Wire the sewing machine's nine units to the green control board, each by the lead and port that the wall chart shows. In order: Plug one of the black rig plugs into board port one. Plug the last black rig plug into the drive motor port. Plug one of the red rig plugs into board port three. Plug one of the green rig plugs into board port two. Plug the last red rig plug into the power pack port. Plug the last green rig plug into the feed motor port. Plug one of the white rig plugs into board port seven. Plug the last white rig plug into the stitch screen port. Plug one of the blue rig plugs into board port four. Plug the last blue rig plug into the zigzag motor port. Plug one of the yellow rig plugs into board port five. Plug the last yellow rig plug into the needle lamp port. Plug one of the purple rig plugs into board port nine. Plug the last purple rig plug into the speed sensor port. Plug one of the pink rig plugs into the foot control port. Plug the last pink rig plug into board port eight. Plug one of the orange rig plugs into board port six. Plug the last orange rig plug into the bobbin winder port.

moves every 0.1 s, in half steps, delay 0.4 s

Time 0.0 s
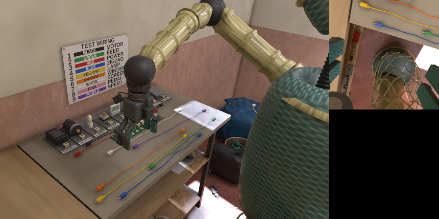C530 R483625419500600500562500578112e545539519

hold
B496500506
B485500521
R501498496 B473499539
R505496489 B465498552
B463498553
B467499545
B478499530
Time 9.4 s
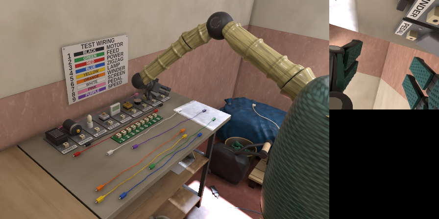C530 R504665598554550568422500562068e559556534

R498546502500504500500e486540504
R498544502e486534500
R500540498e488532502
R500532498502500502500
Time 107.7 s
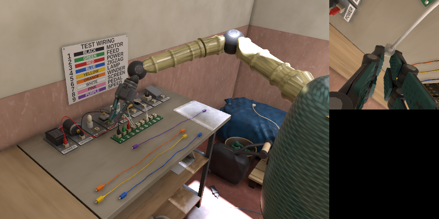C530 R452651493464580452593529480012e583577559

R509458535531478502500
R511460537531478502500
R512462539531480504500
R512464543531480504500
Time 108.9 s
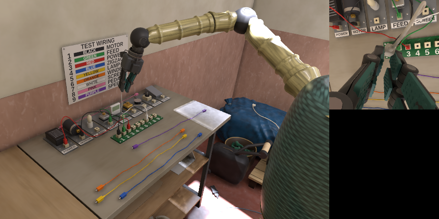C530 R460625518471596498585527546012e590552554

R508500555531480502500e519496505
R502522558529480502500e513506508
R496544559527480502500e505514509
R487572548518486501500e491526509
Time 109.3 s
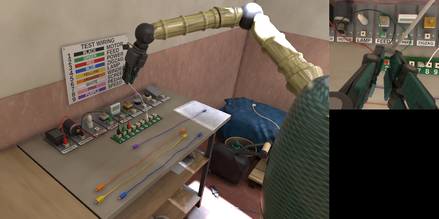C530 R462621528468594512576518562012e596547554

R480590533510494503500e475536508
R477600523e466542505
R478602517e464546503
R482604513e464548503
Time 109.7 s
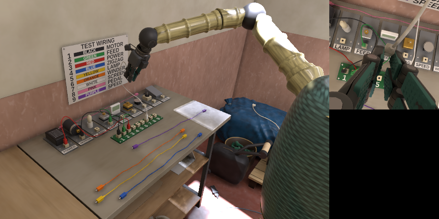C530 R463624543463588528564503577012e598548556

R487602508e466548503
R492594503e472544502
R498580500e480538503
R500552498e486526502
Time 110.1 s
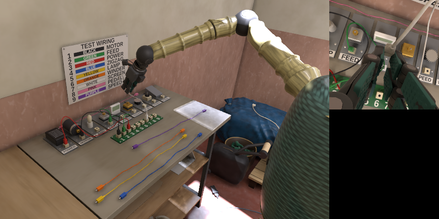C530 R458645549461587531562499579012e592556557

R501530496
R499512496
hold
hold
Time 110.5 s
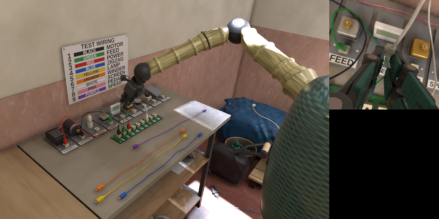C530 R456665551461587531562499578012e586566557

hold
hold
R502510500
R502524500
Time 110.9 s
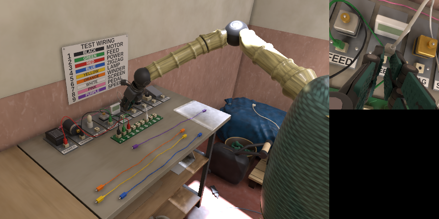C530 R456669550461587531562500578012e585568557

R502534500
R500536500
R500532498e492520501
R500526498e494516501
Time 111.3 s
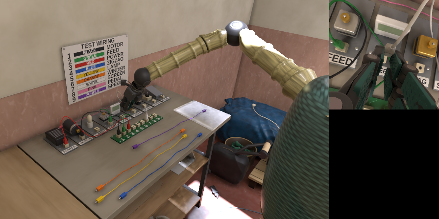C530 R456670551461587531562500578012e584568557

R500520500e494514501
R500512500
R500512500
R500512500
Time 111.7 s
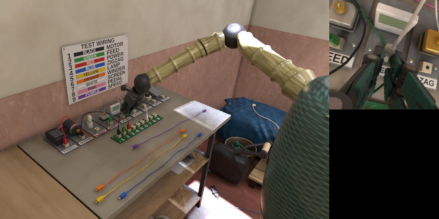C530 R457677551461587531562500578012e582571557

R500512498
R500512500
R500514500
R500516500
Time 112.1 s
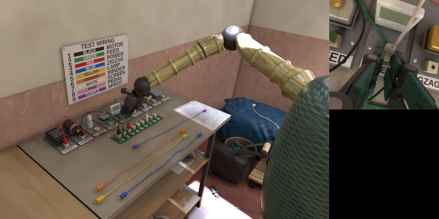C530 R457681551461587531562500578012e582573557

R500520500500500498500
R500522500
hold
hold
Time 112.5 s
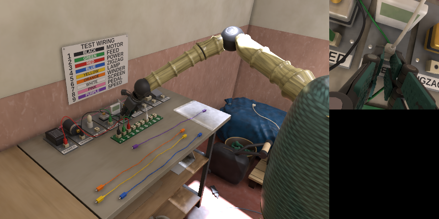C530 R457683551460586532562500578012e581574557

R500504500500500498500
R500498500
R500496500500500500500
hold
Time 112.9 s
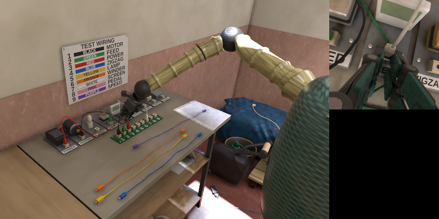C530 R457684550460586532562499578012e580575557

hold
R500496500500500500510
R500496500500500500509
hold
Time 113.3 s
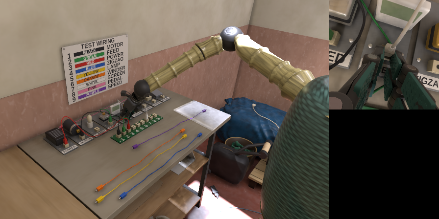C530 R457684550461586532562499578012e580574557

hold
R502496498
R507480493e511494505
R514460486e523480507
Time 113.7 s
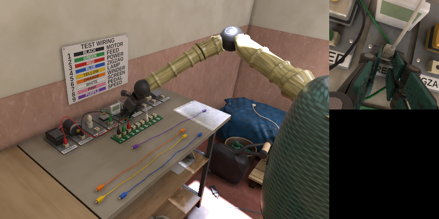C530 R456684551461586532562499578022e580574557

R523436479495504497500e529466506
R529418474489508492503e533458505
R525426476480510487500
R520442483473512484500
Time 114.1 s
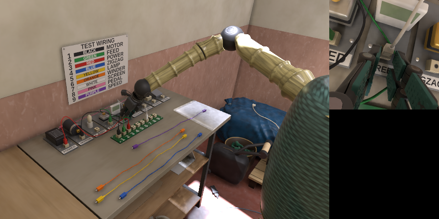C530 R457682550461586532562499578021e582573557

R516452484471514482500
R515454480469516482504
R514456470469518484500
R513464462471518484500e494506499
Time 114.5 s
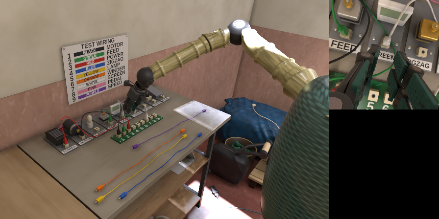C530 R463667545467590527566502575024e588566558

R510470454473518484500e490508497
R507478451473520484500
R506482445473522484500
R505484437473520484500
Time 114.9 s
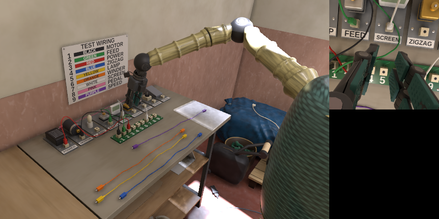C530 R466657541480598510575509566028e590564559

R505488433473520484500e481512495
R502492431476522485500e483516496
R502496429476524485500
R503496425474524486500
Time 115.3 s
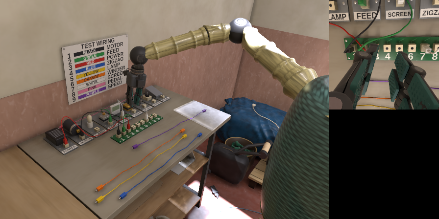C530 R468652531492599492585511552028e587564558

R501494425474522486500
R501494425476522485500e486520498
R502494427476524485500
R504496427474524486500
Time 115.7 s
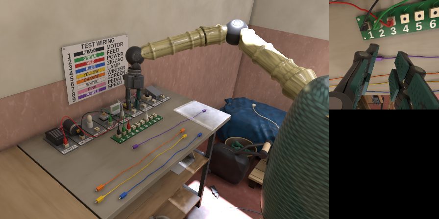C530 R469650516501597475593509536028e583567556

R503496425474524488500
R501500419476524489500e497524505
R500504413477526491500
R501508409475528495506
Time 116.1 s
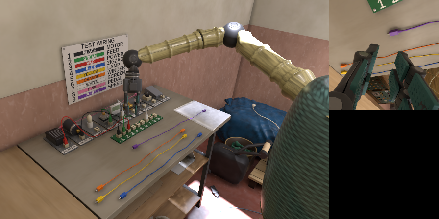C530 R470649502505591459598504520028e580570555

R503512407478528499500e507520509
R502516403478530503509e505526509
R500520401481530507500e503518506
R500524399483530508505e498514502
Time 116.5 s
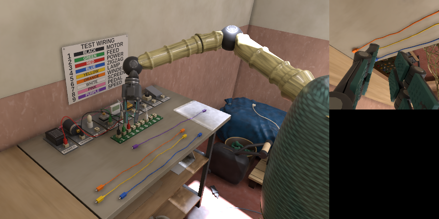C530 R471649482503581441600496499028e579574556

R502526399485532510500e489508495
R502528401486532512504
R500528401486530512500
R500528401486530512504
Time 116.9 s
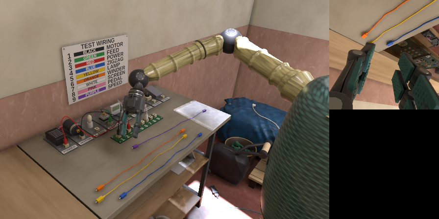C530 R471653462489571430598495479039e579577557

R500532401486530512500
R501538407488528512500
R503550433491522509500
R503556461495514507500
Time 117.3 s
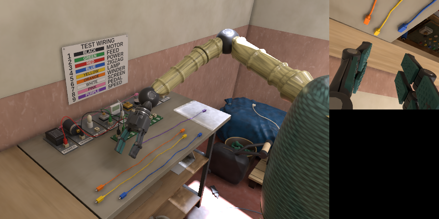C530 R471659440468562428590498457049e574576553

R502548484e468516476
R499530494500502502503e482516488
R500512498e496508499
R502504498500500500500e498502498
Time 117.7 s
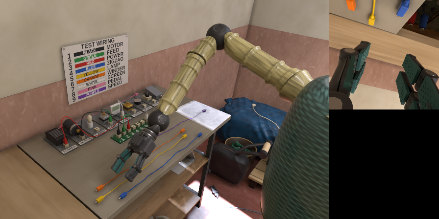C530 R471667421449552431580500441053e560570541

hold
hold
R500500500
hold
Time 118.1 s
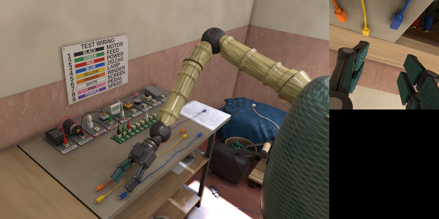C530 R471674419447551432579500438056e556574538

hold
R500508500500500500468
R500518498500502500500
R500530498
R500536498
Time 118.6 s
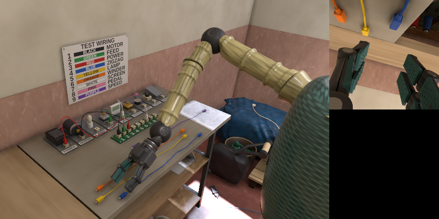C530 R472674419447551432579500438056e556573538

R498536500
R498532500
R500522500
R502512500
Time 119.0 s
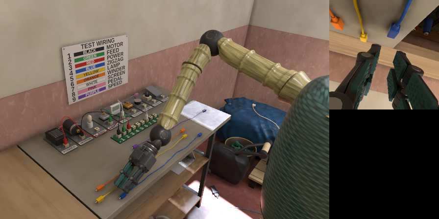C530 R472679419446551433578500438024e555576538

R500504500
hold
R500500500500502500476
hold
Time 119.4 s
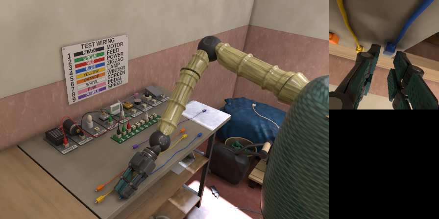C530 R471685419446550433578500438024e554583538

hold
hold
hold
hold
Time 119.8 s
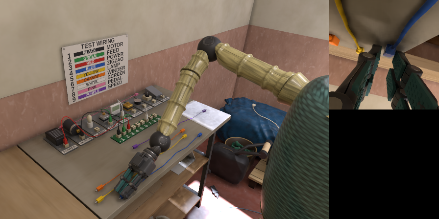C530 R471686419445550433578500437013e554583538

R500476502502498500500
R501454508504494499500
R502444530512486496500
R503442552520476495500
R501442566524472497500
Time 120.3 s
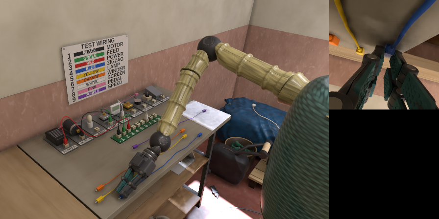C530 R471685419446551433578500437012e553582538

R504448568524470497500e554484539
R504450568523470495500e549490535
R502452568525470494500e540486525
R501452566526470496500
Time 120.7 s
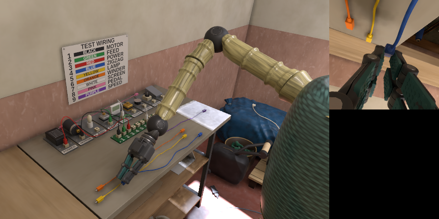C530 R472673427455558433585505448012e560573541

R501452566526472496500
R501458566526472496500
R503464566526472498500e514470498
R501470566528472500500e512470496
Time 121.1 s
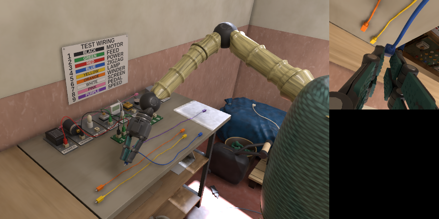C530 R472662442471571436594510469012e570569548

R502476568529474502500e509466493
R501482566529476504500e507464489
R501486564529476506500e507466489
R501492564531476506500e507468489
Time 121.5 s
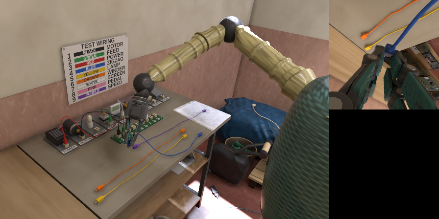C530 R473653456484583446599513491012e575562549

R501496564531476508500
R501500564531476508500
R501502563532478510500
R501504564532478510500e511474492
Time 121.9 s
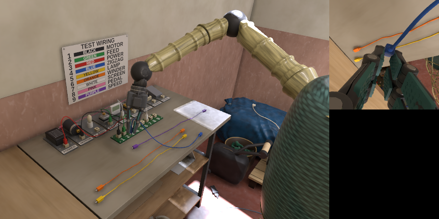C530 R473650469489591459598516509012e578555548

R501504564530478510500e512480496
R501506564530478510500e511478494
R499504563530478510500e511474492
R501504561530478510500e511476492
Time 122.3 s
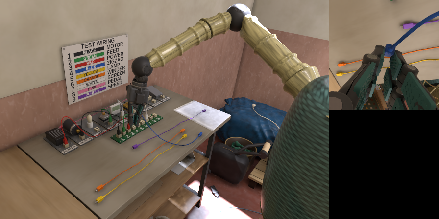C530 R473649485487597481593518532012e580548546

R501502563532478512500e513476494
R501504563532478512500e516478496
R501506563530478510500e514480496
R501508561530478510500e512484496
